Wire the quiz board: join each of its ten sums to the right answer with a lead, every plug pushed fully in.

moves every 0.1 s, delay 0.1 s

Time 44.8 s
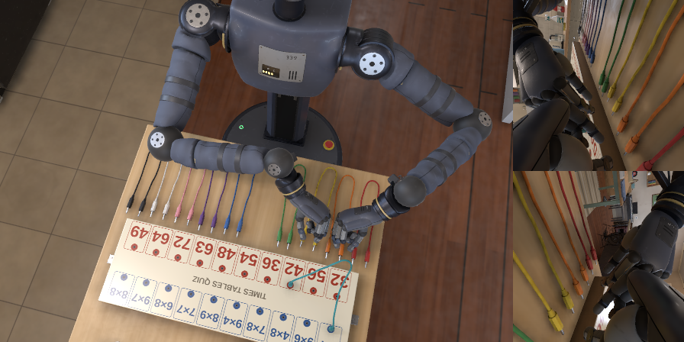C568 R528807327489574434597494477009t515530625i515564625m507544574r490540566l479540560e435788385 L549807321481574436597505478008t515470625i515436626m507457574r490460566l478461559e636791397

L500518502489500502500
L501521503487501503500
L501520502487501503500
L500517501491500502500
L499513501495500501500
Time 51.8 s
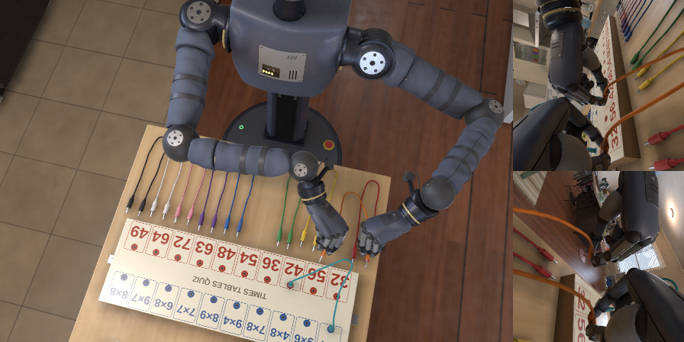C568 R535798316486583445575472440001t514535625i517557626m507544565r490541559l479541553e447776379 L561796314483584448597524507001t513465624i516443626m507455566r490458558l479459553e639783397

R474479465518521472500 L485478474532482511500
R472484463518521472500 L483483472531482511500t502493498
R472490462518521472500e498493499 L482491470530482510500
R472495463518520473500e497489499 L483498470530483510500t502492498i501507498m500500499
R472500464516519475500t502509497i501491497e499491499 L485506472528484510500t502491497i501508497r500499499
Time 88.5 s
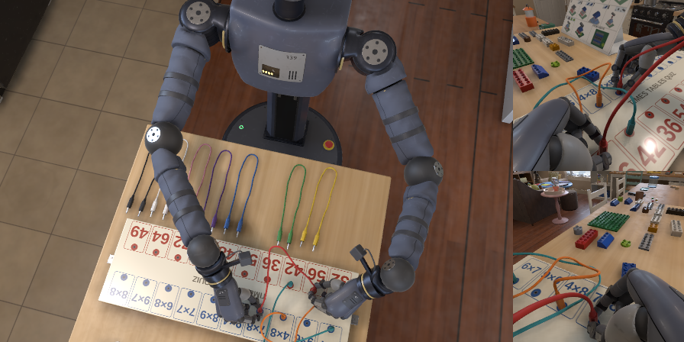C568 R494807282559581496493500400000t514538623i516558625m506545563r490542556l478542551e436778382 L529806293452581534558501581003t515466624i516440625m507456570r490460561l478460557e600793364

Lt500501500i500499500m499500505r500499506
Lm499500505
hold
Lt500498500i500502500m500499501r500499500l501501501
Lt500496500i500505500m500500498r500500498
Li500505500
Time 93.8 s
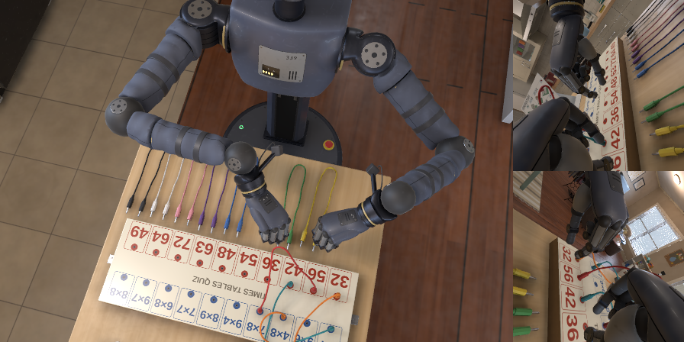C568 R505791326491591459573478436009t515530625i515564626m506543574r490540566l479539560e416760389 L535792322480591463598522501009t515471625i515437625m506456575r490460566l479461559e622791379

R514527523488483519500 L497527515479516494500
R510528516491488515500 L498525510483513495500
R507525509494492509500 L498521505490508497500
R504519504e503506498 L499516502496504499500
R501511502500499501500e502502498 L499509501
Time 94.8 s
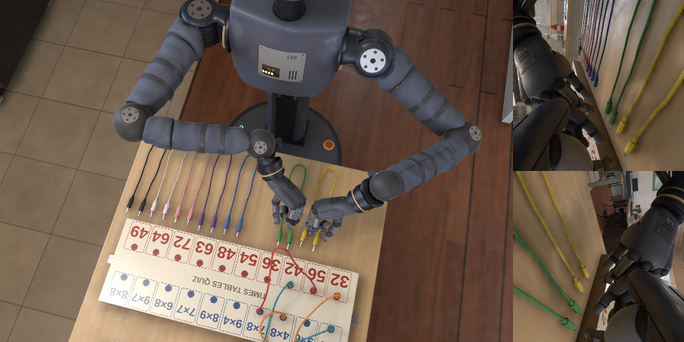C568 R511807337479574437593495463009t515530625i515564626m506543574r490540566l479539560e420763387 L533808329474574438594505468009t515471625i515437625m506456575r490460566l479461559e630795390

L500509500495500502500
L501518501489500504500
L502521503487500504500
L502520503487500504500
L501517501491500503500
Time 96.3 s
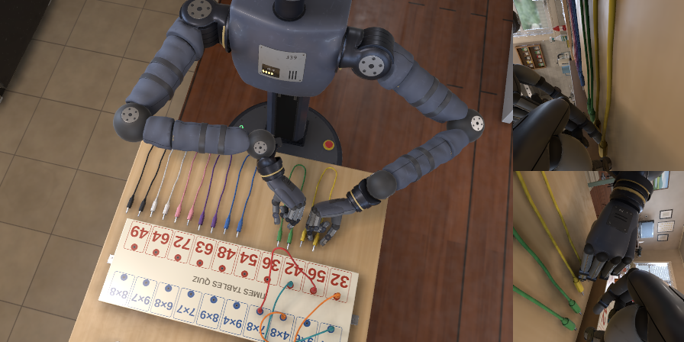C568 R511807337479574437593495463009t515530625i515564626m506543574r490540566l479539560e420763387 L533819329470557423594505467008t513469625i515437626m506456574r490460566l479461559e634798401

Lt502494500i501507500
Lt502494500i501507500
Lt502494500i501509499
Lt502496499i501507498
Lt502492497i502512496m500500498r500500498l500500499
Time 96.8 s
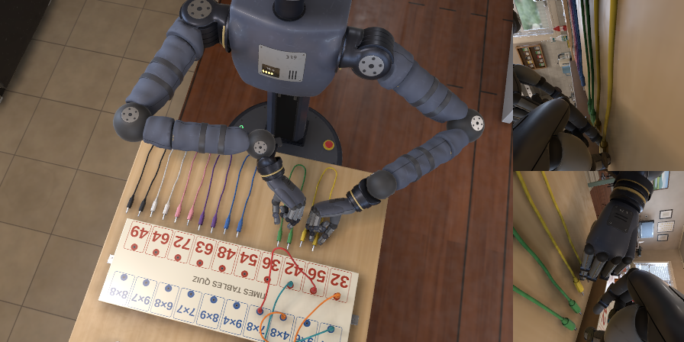C568 R511807337479574437593495463009t515530625i515564626m506543574r490540566l479539560e420763387 L533818329470557423594505467000t513464625i515441627m506456574r490460566l479461559e634798401

Lt503487495i503516494m500500497r500500497l501500497
Lt503486495i503517494m500500497r500500497
L501502499i503518494m500500497r500500497l501499497
L503497499m500500497r500500497
R502500499499500500500 L507492497m500500497r500500497l500500498
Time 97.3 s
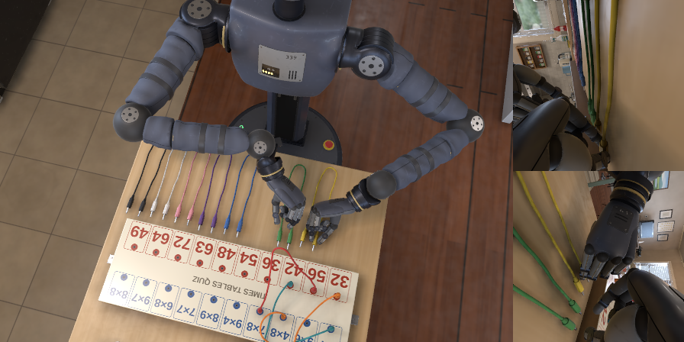C568 R511807337479574437593495463009t515530625i515564626m506543574r490540566l479539560e420763387 L533818329470557424594505467000t514463624i516442627m506456570r490460562l479460556e634798400

R512502496498499500500 L517487494t502488496i503514495m500500497r500500497l500500498
R523504493497498501500 L527488491t502491498i502510497m500500497l500500498
R531509490496498502500 L530492490t501493498i501508497m500500497r500499498l500499498
R532512490496498502500 L527495490t501492498
R520509494497498501500 L516498494r500498499
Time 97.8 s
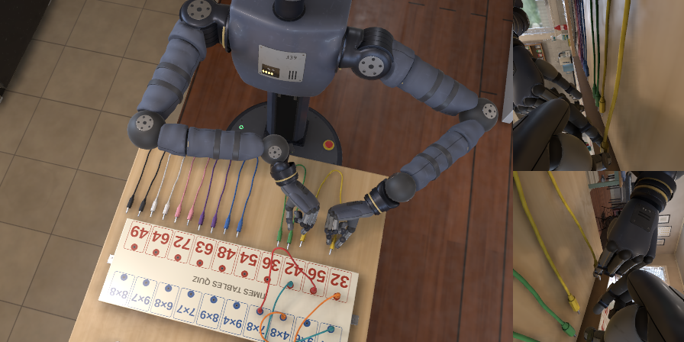C568 R522809333479571433594495465009t515530625i515564626m506543574r490540566l479539560e428765383 L545813325470557424594505467000t514465625i516443626m506456566r490459559l479459553e640789403

R506502498
R499500500
L499499500
hold
hold
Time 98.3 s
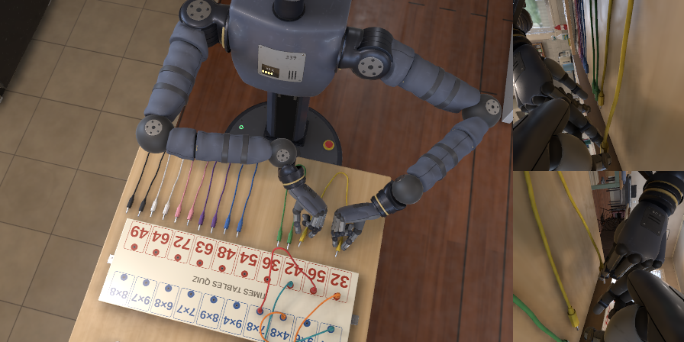C568 R525811332479569431594495467009t515530625i515564626m506543574r490540566l479539560e433768381 L547813324470557424594505467000t514465625i516443626m506456565r490458558l479459552e641786405

R500500500
R500500500 L500500500
hold
hold
R499506500496501501500
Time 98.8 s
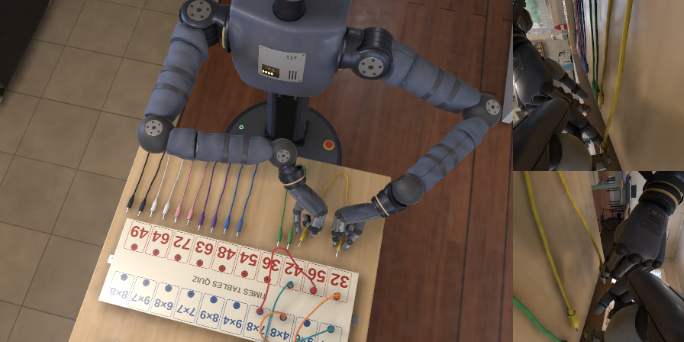C568 R525811331480569431594495467009t515530625i515564626m506543574r490540566l479539560e433768381 L548813324470557424594505467000t514465625i516443626m506456565r490458558l479459552e641786405

R498511501492502503500
R499513501491502503500 L500500500
R500513501492502503500
R500512501494501502500e505509500
R500511501e503505500
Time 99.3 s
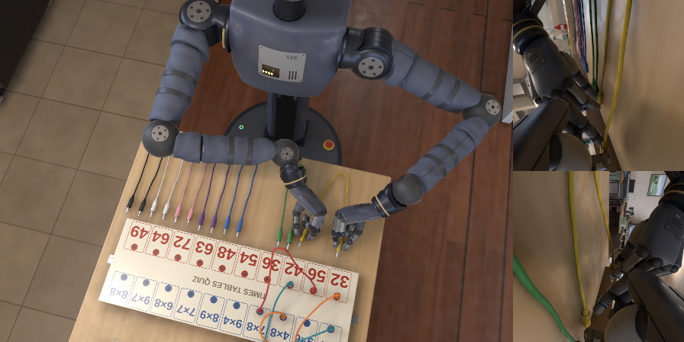C568 R525816331474559423593495465009t515530625i515564626m506543574r490540566l479539560e435773381 L548813324470557424594505467000t514465625i516443626m506456565r490458558l479459552e641786405

R499508500499500501500
R499504500
R499503499t503499500
hold
Rt504499500
hold
Rt504503501i501495500
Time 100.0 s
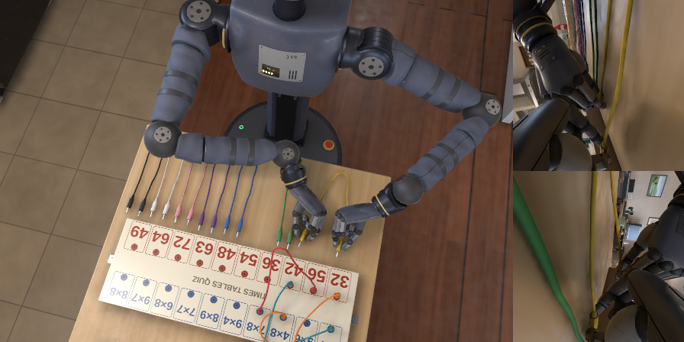C568 R525819332474557422593495465008t513530624i515564626m506543574r490540566l479539560e436775381 L548813324470557424594505467000t514465625i516443626m506456565r490458558l479459552e641786405

Rt503504501i501494500
Rt503505500i501493500
Rt502507499i501492499
R499503499t502507499i501491499
Ri501491499
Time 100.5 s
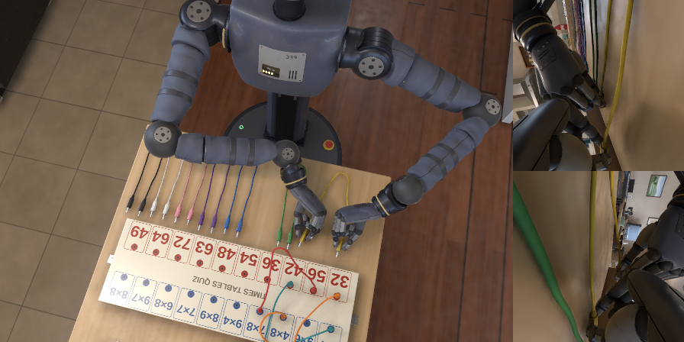C568 R525818332474557422593495465002t513535624i515560627m506543574r490540566l479539560e436775381 L548813324470557424594505467000t514465625i516443626m506456565r490458558l479459552e641786405

Rt502502499i501493498
Rt502507498i502489496m500500499r500500499l500500499
Rt503512496i503485494m500500497r500500497l500500497
Rt503513496i503484494l501500497
R498502500t502513496i503483494m500500497r500500497 L500499500
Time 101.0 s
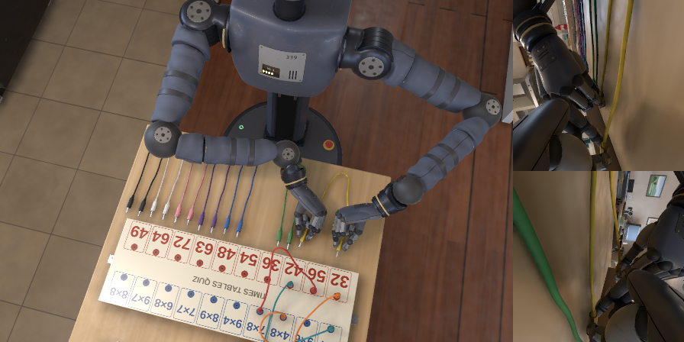C568 R525818331474557422593494465000t514536624i516558626m506543572r490540564l479539558e436775381 L548813324470557424594505467000t514465625i516443626m506456565r490458558l479459552e641786405

R498498500501501500500m500500497r500500497l501501497 L499494499
R498491499502501499500m500500497 L499487499502499501500
R497482498504503495500t502511497i502487496m500500497r500500497l500500498 L497480497506496502500
R496475497507505491500t502507498i501491497m500500497r499500497l500500498 L495476495511493504500
R494471495511508487500i501493498m500500497r499501498 L492472490516489506500
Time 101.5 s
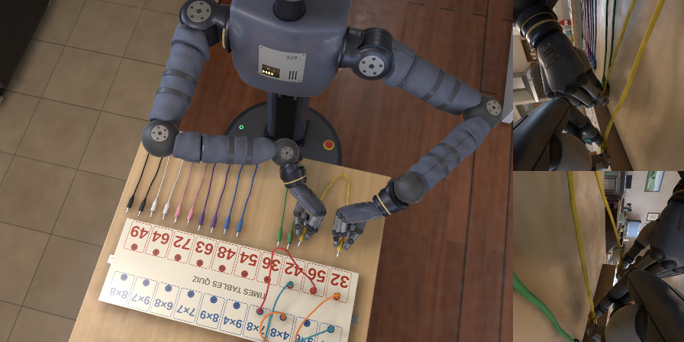C568 R524813331474562426592491461000t514535625i516557626m507543567r491540560l479540554e435773381 L547807323472561426595509471000t514465625i516443626m506456565r490458558l479459552e641785403

R491469492514510484500m500501498l500501499e490487502 L489470485521487507500
R486468489517512481500r500502500 L485471479525484508500
R482467486519513479500t501508498m500501500 L482473474527482510500t501490497i501507498m500500501l500500501
R476469482520515477500 L479475469529481511500i501508498
R472472480520516475500 L477479466531480511500t502488496i502510497m500499500
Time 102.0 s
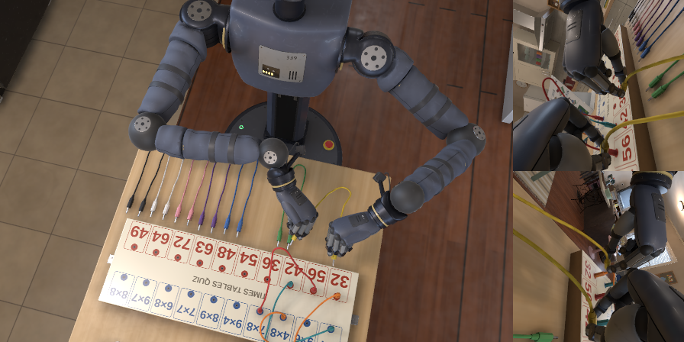C568 R517797326487587453575478438001t514535625i516557626m507545565r490542558l479541553e428768383 L540792313478585452595529507000t514465625i516443626m506456566r490458558l478459553e629790386

R469477477521516475500 L477484463532479511500t502491497i502509497
R466482475521515475500 L477489460532479511500t502490497i502511496m500500499l500500499
R464488475521515475500 L479494459531479511500t502489497i501512496m500500498r499499499
R463495475520515476500 L480500459530479510500t502487496i501513496r499499498l500499498
R465502476519514478500 L483507460528481510500i502515495
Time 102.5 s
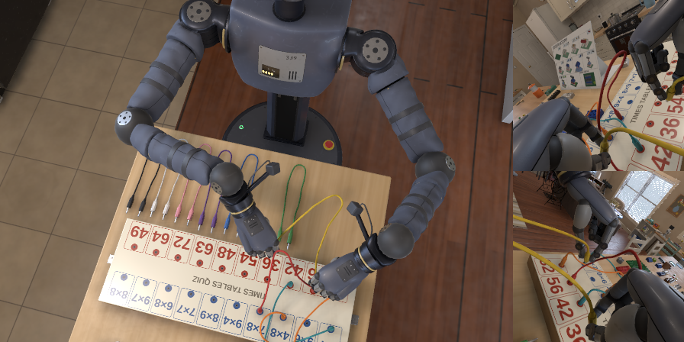C568 R501787315524597489541480411001t514535625i516557626m507545565r490542559l479541553e418770388 L527786294469595499576526560000t514464624i516443626m506455564r490457558l478459552e605786364

R468508478517513479500e492510506 L487512462526483509500t503485495i503516494m500500499
R472515481515512482500e494513506 L494518466522484508500
R477519485512510486500 L499522471518486507500
R485522490509506490500 L505525479513490505500
R491521494505504494500 L508523486507494503500
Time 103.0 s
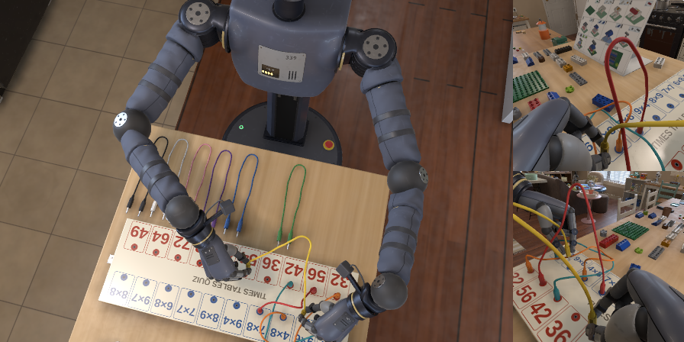C568 R486794305555584507517497401001t514535625i516557626m507545565r490542559l479541553e415778391 L522794277451583527553503585000t514464624i517444626m506455563r490457556l478458551e585780355

R496518497502502497500 L510519492503497501500t503487496i502514495
R498514499 L508514496t502488497i501512496r500500499
R499508500 L504508498t502490497i501511496
Lt502492498i501509497r500500501
L501501500m500500501l501501501
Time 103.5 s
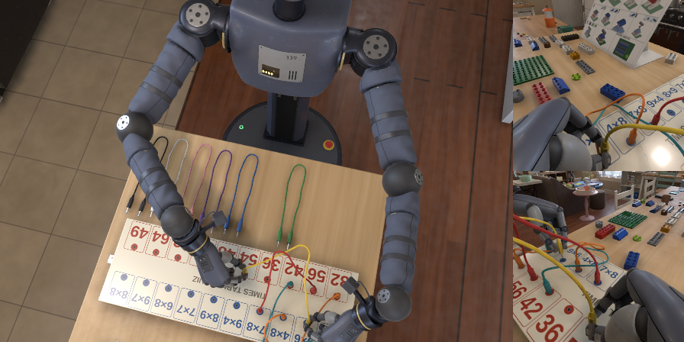C568 R485801304558581508514500401001t514535625i516557626m507545565r490542559l479541553e415783392 L525801273449581529550500587001t514465625i516443626m506455563r490457556l478458551e582780354

Lm500500502r500501502l501501502
hold
hold
L500500501
hold
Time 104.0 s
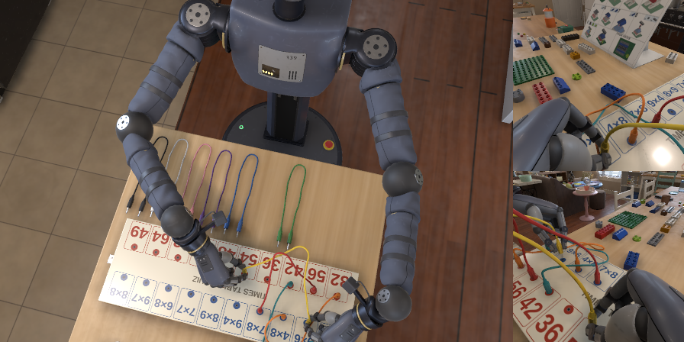C568 R485801304558581508514500401001t514535625i516557626m507545565r490542559l479541553e415783392 L525801273449581529550500587001t514465625i516443626m506455565r490458558l478459553e582780354

hold
hold
Rt500508498m500500501l500500501
R500501500 L500501500
R499504500 L500503500
R499505500500500501500 L500505500
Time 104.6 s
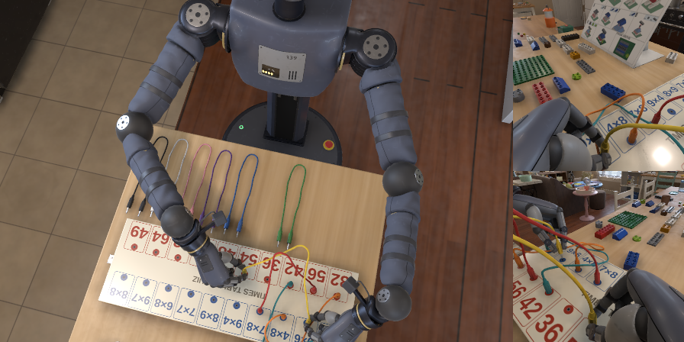C568 R485802304558581508514500401001t514535625i516557626m507545566r490542559l478541553e415783392 L525802274449581529550500587001t514465625i516443626m506455565r490458558l478459553e583780355

R499505500 L501505500
R500504500 L501505500t502491497m500501501
R500504500 L500505501t502489497i502511497
L500504501t502488496i502512496m500500499r500500499l500500499
Lt502487496i502514495m500499498l500499499
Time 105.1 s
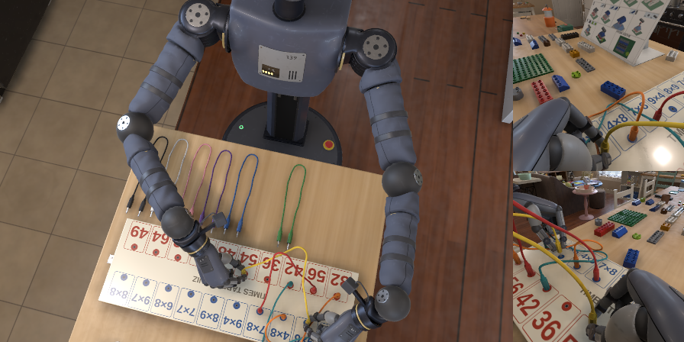C568 R484804304557581508514500401001t514535625i516557626m507545566r490542559l478541554e415784393 L525804274449581529550500587000t514465625i516443626m506456566r490458558l478459553e582781355

Lt502486496i502515495m500499498r500499499l500499499
Lt503484495i503516494m500500498
Lr500500499l500500499
R500502500t501510497i501492497m500500499l500500499 L500502500t503481493i504519492m500500499
R501503500i501491497r500500499 L500503500t503480493i503519492
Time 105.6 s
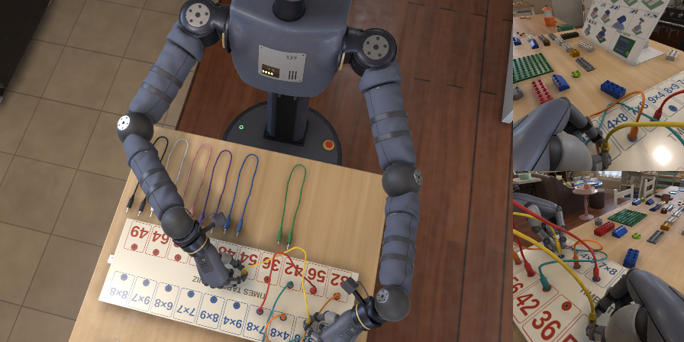C568 R484804304557581508514500401001t514535625i516557626m507545566r490542559l478541553e415784393 L525804274450581529550500587000t514465625i517444626m506455563r490457556l478458551e582781355

R501503500t501511496m500500498l500501499 L499503500i500519492
R501503500t501512496i502488496m500500498r500501498l500501499 L499503499
R500503500t501514495i502486495m500500498l500501499 L499504499
R500504500t502515495i503485495
Rt502517494i503483494
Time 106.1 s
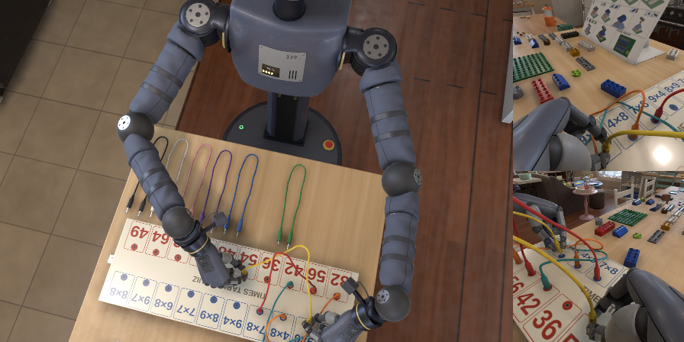C568 R484805304557581508514499401000t514536624i516557626m507545564r490543557l478542552e415785393 L526804274450581529550500587000t511463624i524446626m506455563r490457555l478458551e582781355

Rt502518493i503481493m500500499 L497505499
R499504499r500500499l501500499 L497505499
hold
R499505499 L498506499
R500506499
